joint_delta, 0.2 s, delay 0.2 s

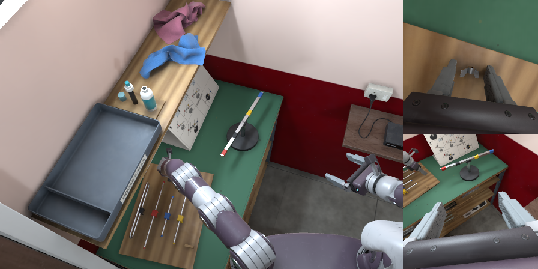R joints 14 -17 28 146 109 44 20, 357 -112 422, 64 51 -58, 67 -73 10, 94. L joints 41 93 -5 57 25 26 114, 502 513 30, 26 -2 -96, -6 -100 0, 50. Torso joints 862. Base. Camera -132 237 1475, 51 10 -86, 4 -100 -9

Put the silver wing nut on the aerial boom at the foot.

R499500500499501499500500 L500504500496501499499500 B500500500
